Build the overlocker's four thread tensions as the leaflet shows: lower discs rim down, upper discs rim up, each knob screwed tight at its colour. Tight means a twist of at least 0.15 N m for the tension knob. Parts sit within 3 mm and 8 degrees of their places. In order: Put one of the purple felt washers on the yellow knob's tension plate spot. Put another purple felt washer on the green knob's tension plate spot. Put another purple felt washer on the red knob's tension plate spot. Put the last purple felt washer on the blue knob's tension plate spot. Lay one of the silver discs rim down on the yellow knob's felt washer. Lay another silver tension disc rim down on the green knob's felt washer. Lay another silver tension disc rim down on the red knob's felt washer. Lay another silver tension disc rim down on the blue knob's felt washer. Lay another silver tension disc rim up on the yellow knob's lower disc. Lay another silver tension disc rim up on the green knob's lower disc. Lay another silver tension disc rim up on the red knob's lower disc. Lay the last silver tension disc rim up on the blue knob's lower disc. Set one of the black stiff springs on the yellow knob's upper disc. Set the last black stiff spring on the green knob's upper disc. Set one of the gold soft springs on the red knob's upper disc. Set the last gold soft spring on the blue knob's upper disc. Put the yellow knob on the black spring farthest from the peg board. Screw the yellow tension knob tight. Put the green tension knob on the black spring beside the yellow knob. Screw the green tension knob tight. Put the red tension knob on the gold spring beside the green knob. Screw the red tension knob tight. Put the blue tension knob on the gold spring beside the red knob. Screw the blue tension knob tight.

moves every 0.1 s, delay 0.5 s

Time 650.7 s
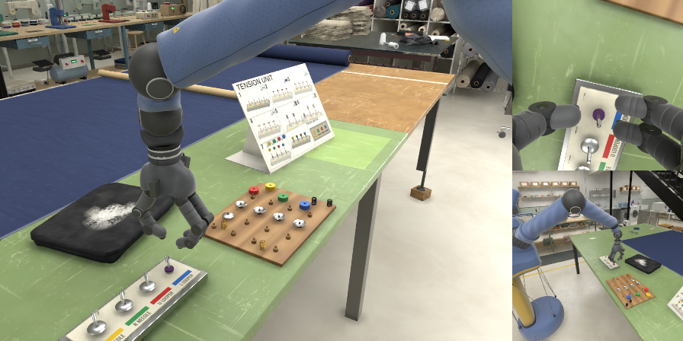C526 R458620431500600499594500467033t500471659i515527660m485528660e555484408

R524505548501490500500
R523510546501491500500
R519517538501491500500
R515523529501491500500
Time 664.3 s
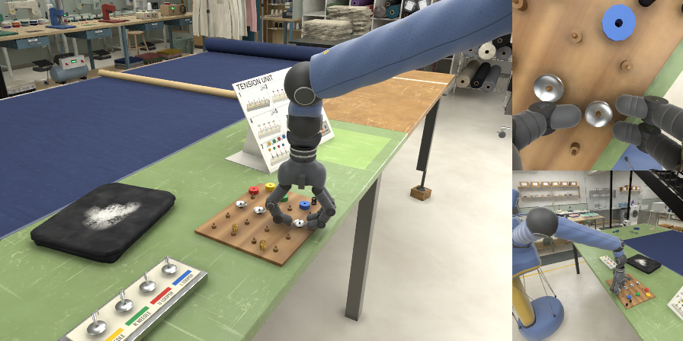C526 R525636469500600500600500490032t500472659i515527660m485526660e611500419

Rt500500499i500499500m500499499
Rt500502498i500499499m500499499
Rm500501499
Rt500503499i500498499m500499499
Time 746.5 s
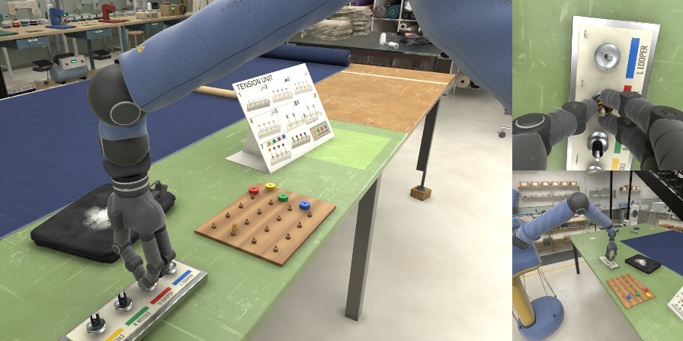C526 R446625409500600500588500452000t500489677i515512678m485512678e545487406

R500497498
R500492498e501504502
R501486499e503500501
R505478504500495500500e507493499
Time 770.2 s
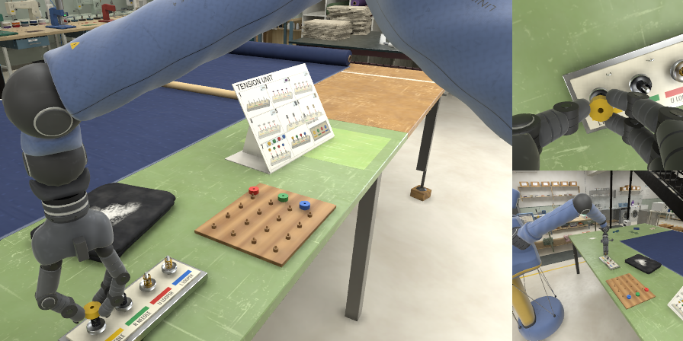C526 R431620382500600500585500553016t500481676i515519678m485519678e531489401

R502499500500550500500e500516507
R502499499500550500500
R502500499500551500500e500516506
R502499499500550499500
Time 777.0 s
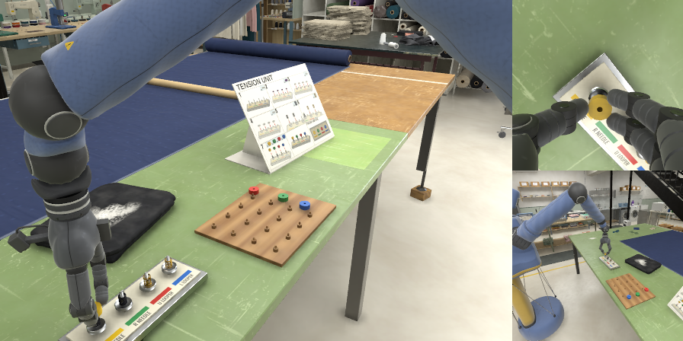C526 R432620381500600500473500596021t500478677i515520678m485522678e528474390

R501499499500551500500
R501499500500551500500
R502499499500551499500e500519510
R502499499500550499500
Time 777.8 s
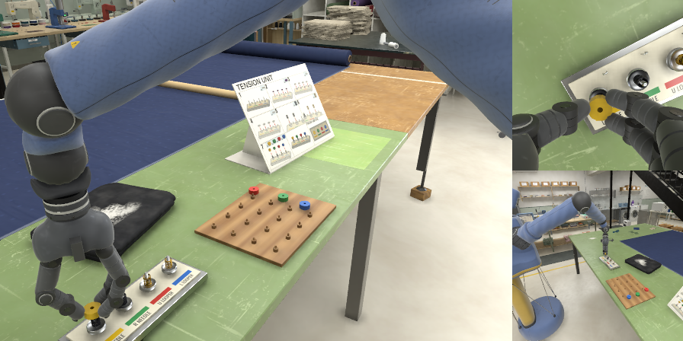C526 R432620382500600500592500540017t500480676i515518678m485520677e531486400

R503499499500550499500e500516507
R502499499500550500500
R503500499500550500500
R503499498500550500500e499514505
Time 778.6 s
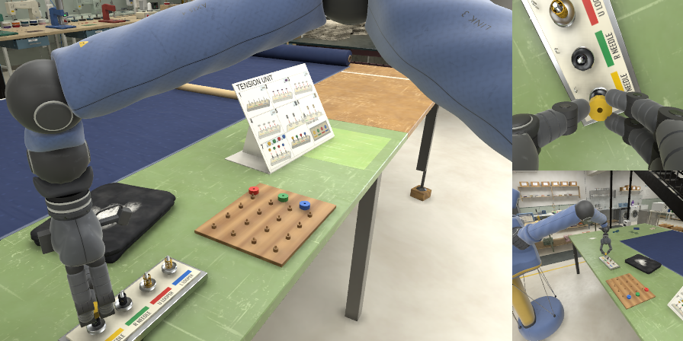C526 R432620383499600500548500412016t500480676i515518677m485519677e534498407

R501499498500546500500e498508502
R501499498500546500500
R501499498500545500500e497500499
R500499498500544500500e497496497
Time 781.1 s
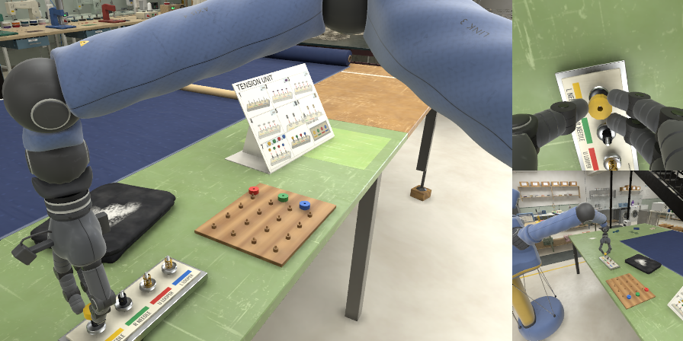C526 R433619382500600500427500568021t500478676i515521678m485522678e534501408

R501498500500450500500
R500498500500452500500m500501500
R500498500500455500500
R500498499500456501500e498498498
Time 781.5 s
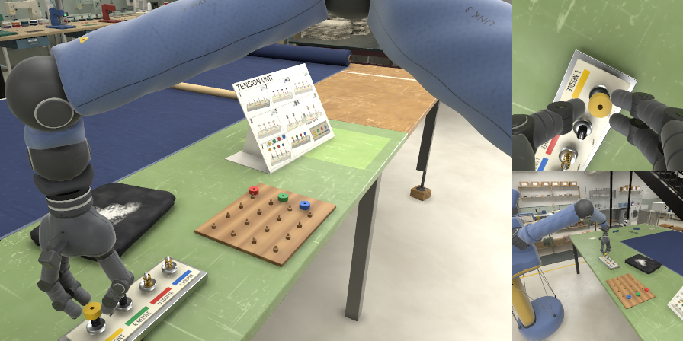C526 R433619382500600500400500505028t500474676i515525678m485525678e534496406

R501499499500455501500e499501500
R501500500500452500500
R499498499500451500500e494491492
R499497498500450500500
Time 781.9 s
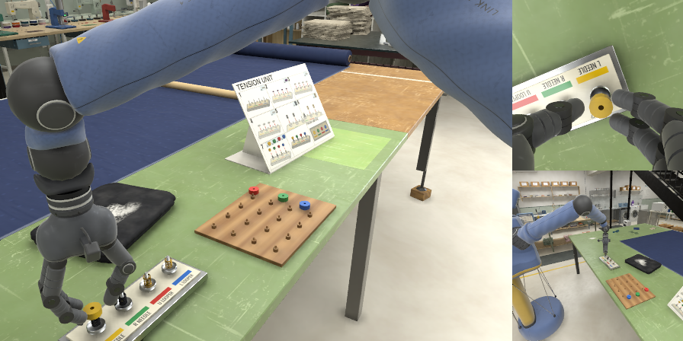C526 R433619383500600500422500438030t500473676i515525678m485525678e533491403

R500498498500449500500
R500498499500450500500e494490491
R500498498500451501500
R500498498500450501500
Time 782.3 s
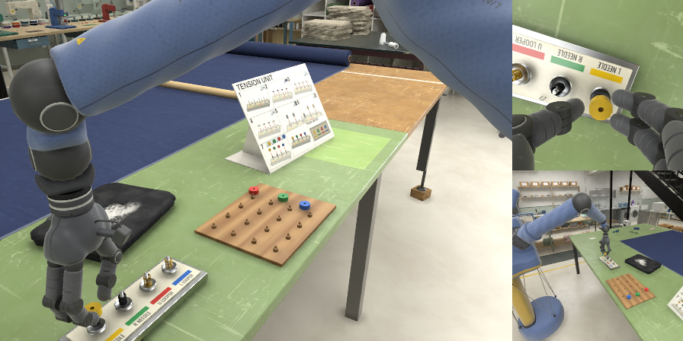C526 R433619383500600500480500402030t500473676i515525678m485526678e533488401

R500499498500448500500
R499498497500449500500
R500498497500450500500e493490489
R501498498500452501500e496495495
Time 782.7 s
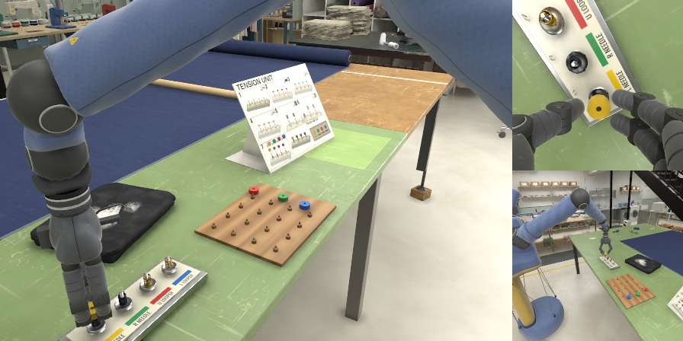C526 R432619383500600500551500414030t500473676i515525678m485526678e531482397

R501498499500452501500e498500499
R501498498500452500500e498503501
R500499497500452500500e497504501
R500498497500452500500e498503501
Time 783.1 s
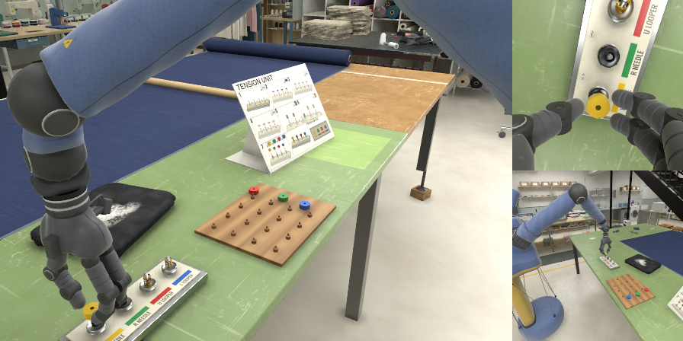C526 R432619382501600500596499473030t500473676i515525678m485526678e528475391

R501498498500452500500e498503501
R501498498500452500500e499503501
R502498498500452500500e499502501
R502499498500452500500t500501500e499503502
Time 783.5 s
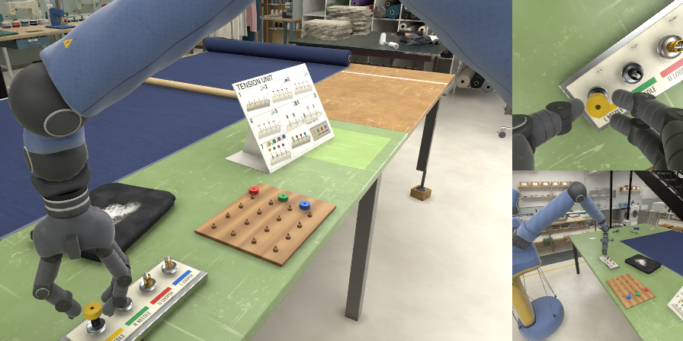C526 R432619382500600500590500543030t500473676i515525678m485526678e527473389

R501499499500452500500t500504499i500497499m500497499e498503502
R501500499500455500500t500505500i500496500m500495500e498505502
R501501499500473500500e499508505
R501502499500491500500t500504501i500497501
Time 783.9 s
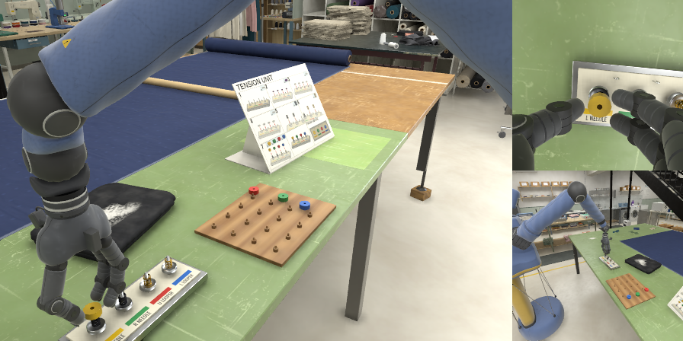C526 R432619382500600500540500592030t500473676i515525678m485526678e527473389

Rt500499500i500500501m500500501
R501500499500505500500t500503499i500499500m500499500e499509506
R500500498500524500500t500506497i500496498m500496498e501514511
R500500499500542500500t500509497i500494498m500494498
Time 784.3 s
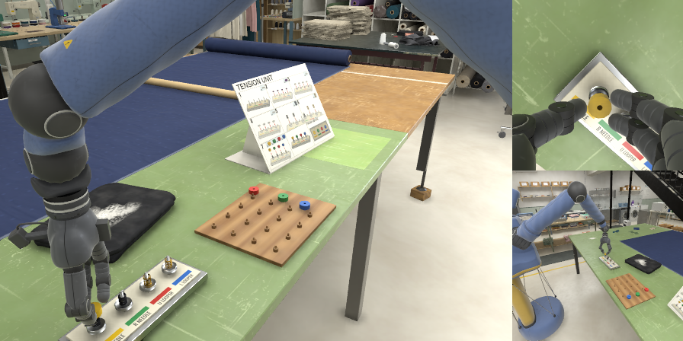C526 R432619382500600500475500597024t500477676i515523678m485523678e528473389

R500499499500550500500i500495498
R500499499500551500500t500507498i500495499m500495499e502520513
R500499499501551500500
R500499499501550500500t500507498e501519512
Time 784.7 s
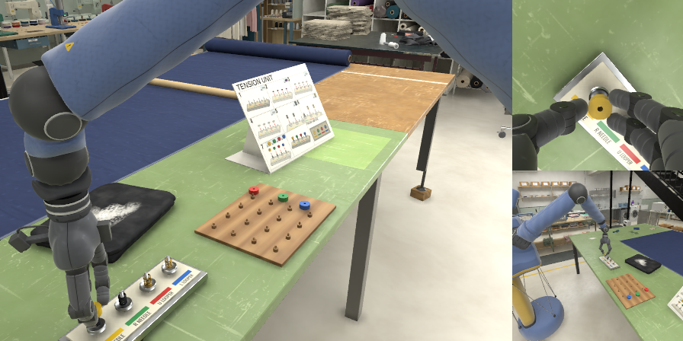C526 R432620382500600500479500598022t500478676i515522678m485522678e528475391

R501499500500550500500
R501499500500550500500
R501499500500551500500e500518509
R502499500500550500500
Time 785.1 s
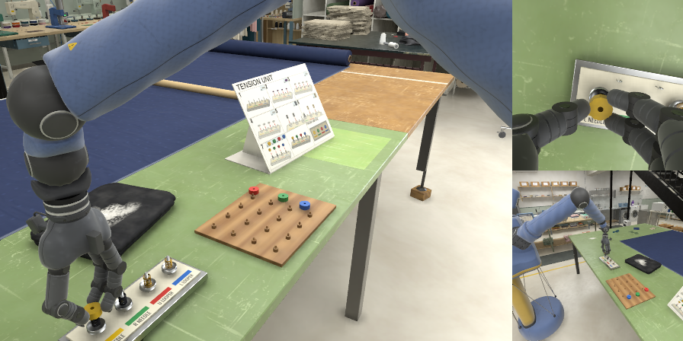C526 R432620381500600500549500587017t500480676i515520677m485519677e530481396

R502499500500550500500e501518509
R502499500500550499500
R502499500500550499500e499516507
R502499499501550499500
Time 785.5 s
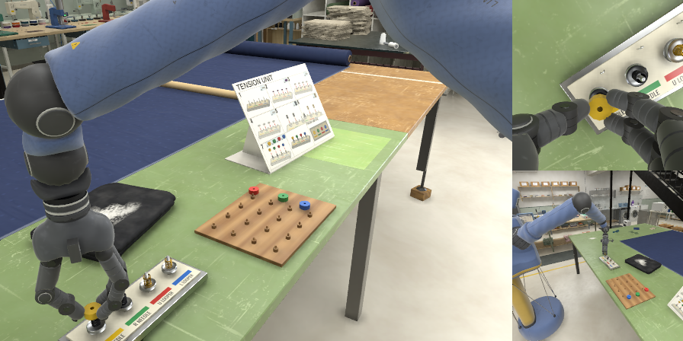C526 R432620382500600500595500531017t500480676i515519678m485519677e531487400

R503499499501549500500e500516507
R503499499500549500500
R503499500500550500500
R503499499500550499500e500514506
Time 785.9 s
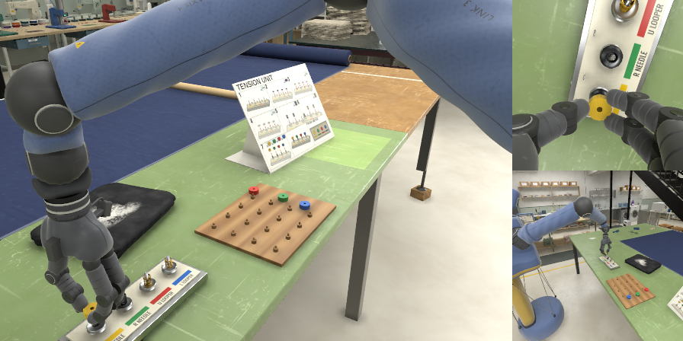C526 R432620382500600500591500457017t500479676i515519678m485518677e533493404

R503499498500550499500
R503499498500550500500e501515506
R503499498500548500500
R502499498500547500500
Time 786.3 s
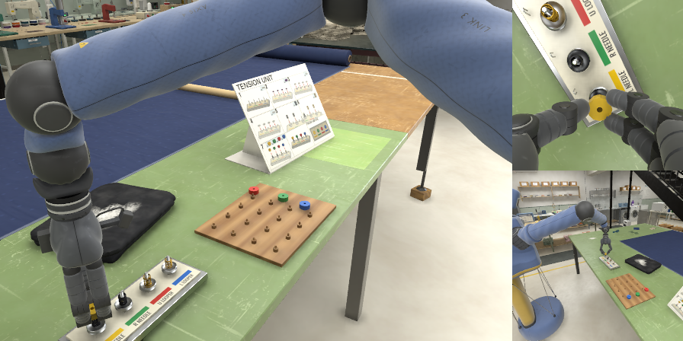C526 R432620383499600500538500407017t500480676i515519678m485519677e534499407

R502498498500546500500
R501498497500545500500
R501499497500545500500e495495496
R501499497500544500500
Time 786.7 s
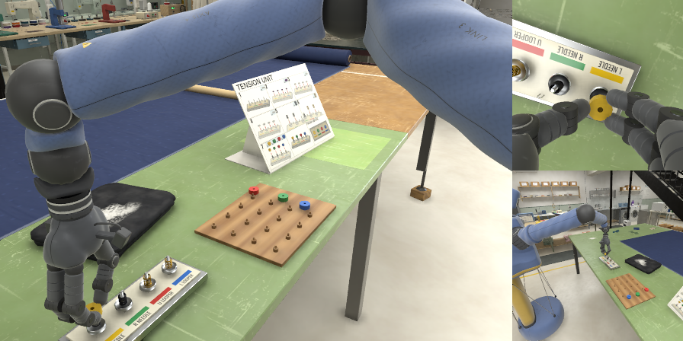C526 R433620383499600500466500406017t500480676i515519678m485519677e534503409

R500498497500544500500
R500499498500545500500
R500499498500544500500e497501499
R500498497500545500500
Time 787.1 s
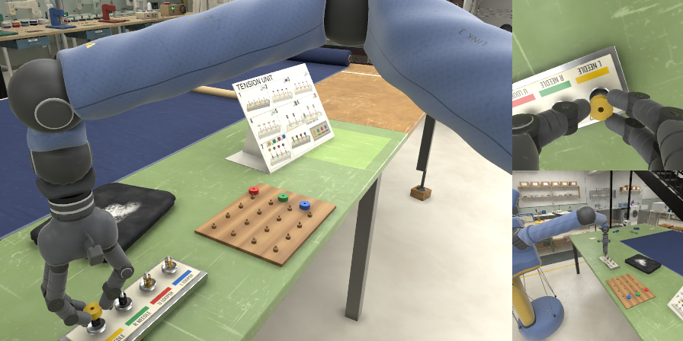C526 R433620383500600500414500449017t500481676i515520678m485520678e535506410

R499498497500547500500
R499499498500545500500
R500499498500529500500
hold
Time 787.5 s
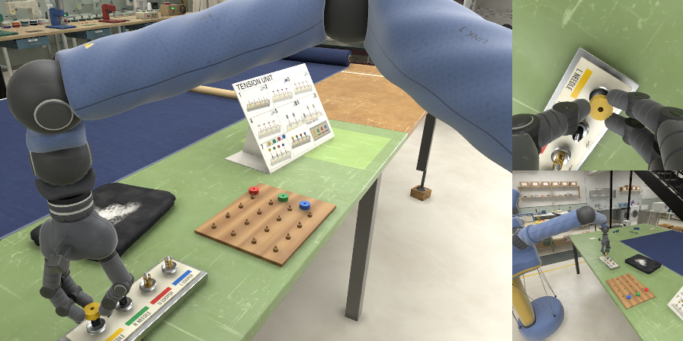C526 R433620382500600500401500512017t500480676i515519678m485519677e535505410

hold
R500498499500500500500
hold
Rt500506498i500497499m500497499
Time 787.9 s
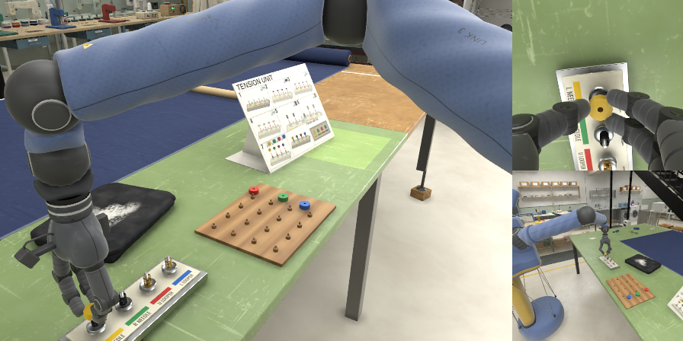C526 R433620382500600500428500570017t500480676i515519678m485519677e534505410

Rt500502500i500499500m500499500e498497498
R500497499t500499500i500501500m500501500
R500496499t500498500i500502500m500502500e498492496
R501495499500497500500t500497500i500504500m500504500e498490495
R501494499500480500500t500497500i500504500m500504500e499488495
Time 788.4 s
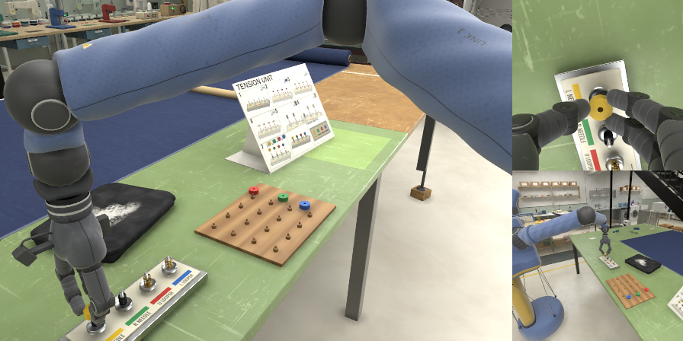C526 R433620382500600500431500572017t500480676i515519678m485519677e534506410

R502496500500461500500t500497500e499491496
R502497500500452500500t500497500i500502500m500502500e498492496
R501498500500450500500i500502500
R501498500500450501500m500501500
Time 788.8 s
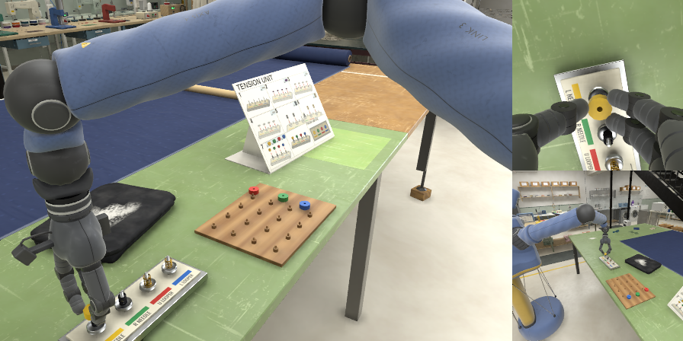C526 R433620382500600500431500572021t500478677i515521678m485521678e534503409

R501499500500450500500t500499500e497492495
R501498500500450500500
R500498500500453500500m500501500
R501498499500455500500
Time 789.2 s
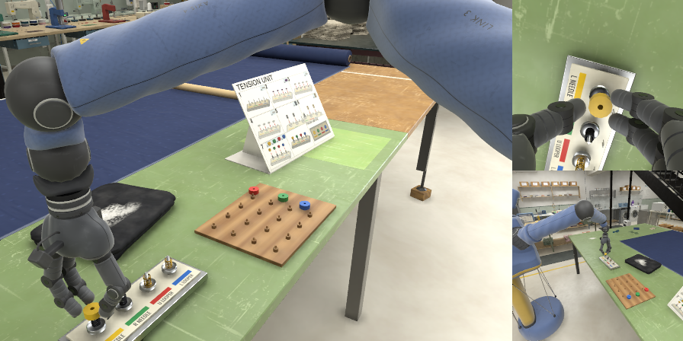C526 R433619382500600500403500524028t500474677i515524678m485524678e534498407

R500498499500456500500e498498498
R500498500500455501500
R501499500500452500500e498496497
R500498499500451500500
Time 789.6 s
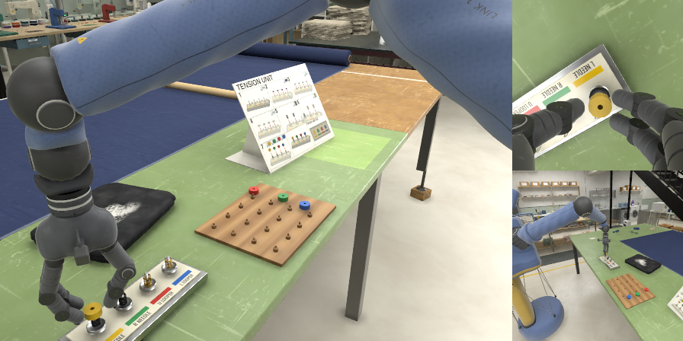C526 R433619383500600500412500452030t500473677i515526678m485525678e533493404

R499498498500450500500
R499498498500450501500
R500499498500450501500e495490491
R500498498500450500500
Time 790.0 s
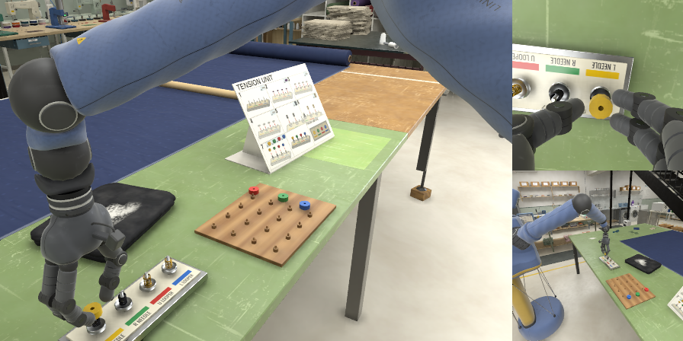C526 R433619383500600500461500408030t500473677i515526678m485526678e533489402

R500498498500449500500
R500498498500449501500e493489489
R500498498500449501500
R500498498500451500500e492490489
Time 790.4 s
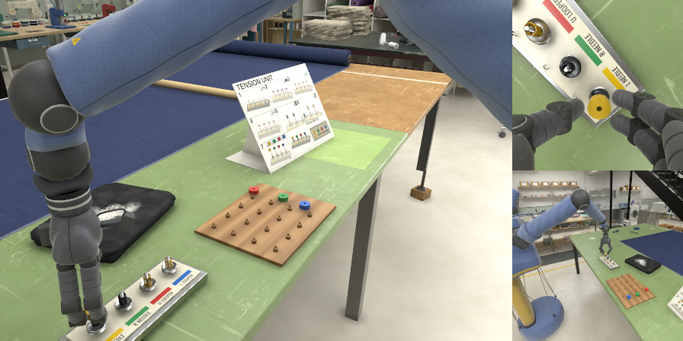C526 R432619383500600500534500406030t500473677i515526678m485526678e531483398

R500498497500452500500e493494492
R500499498500452501500e497500498
R501499498500451501500e498503501
R501498498500452500500e498504502
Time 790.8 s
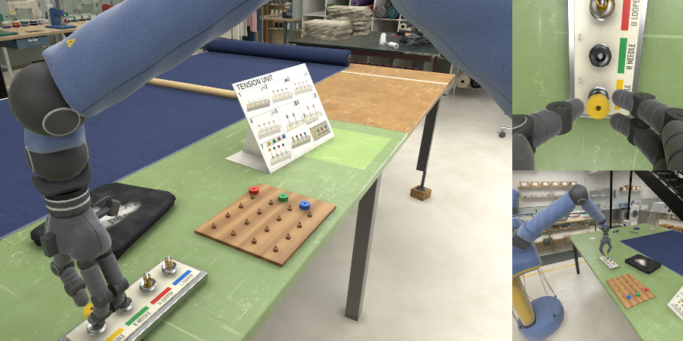C526 R432619383500600500590500456030t500473677i515526678m485526678e529477393

R501498497500452500500e498503501
R501498497500452500500e498503501
R501498498500452500500e498503501
R501498498500452500500e498503501
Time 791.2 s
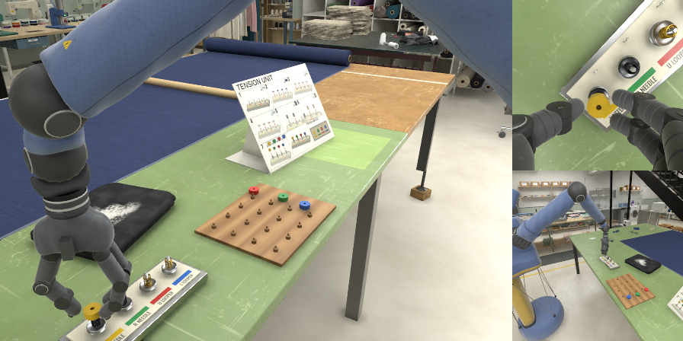C526 R432619382500600500597500526030t500473677i515526678m485526678e527473389

R502499499500452500500t500501500i500499500e499503501
R501499499500452501500t500504498i500497499m500497499e499503501
R501500499500455500500t500505500i500495500m500496500e498504502
R501500499500473500500e498508505
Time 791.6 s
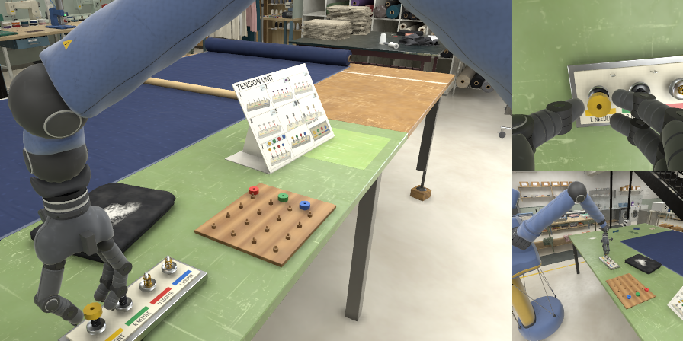C526 R432619382500600500556500583030t500473677i515526678m485526678e527473389

R501501498500491500500t500503501i500496501m500497501e499511508
R501501499500499500500t500499500i500497500m500496500
R501501499500505500500t500502499i500499499m500499499
R500500498500523500500t500506498i500497498m500497499
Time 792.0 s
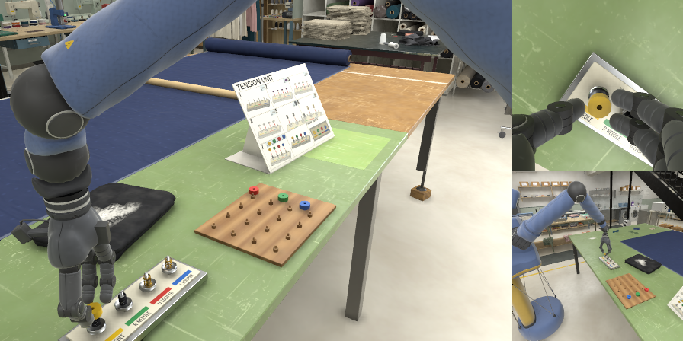C526 R432619382500600500489500599027t500475676i515524678m485525677e528473389

R500500498500542500500t500510497i500495498m500496498e502518513
R500500499500550500500t500508497
R500499500501550500500t500507498i500494499m500494499
R501499499501550500500m500495499e501519512
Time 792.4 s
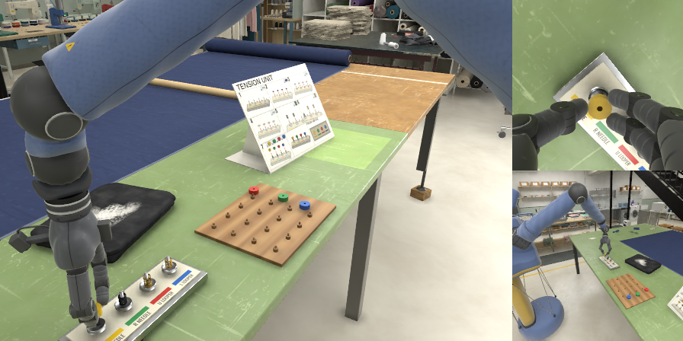C526 R432620382500600500473500596021t500477677i515521678m485521678e528475391

R501499499500551500500i500495499
R501499500500551500500
R501500500500550499500e500518510
R502500500500550499500
